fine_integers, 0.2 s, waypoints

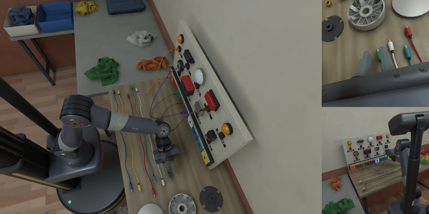R 514 -256 63, 3 -70 -71, -100 -4 -1, 23. Base. Camera 394 -395 925, 17 49 -86, 96 -27 4
51377,-25618,6284,18022,-17386,7517,2264,0,0,0

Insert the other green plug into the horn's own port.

51310,-26059,3319,18041,-17378,7522,2264,-31,1,1
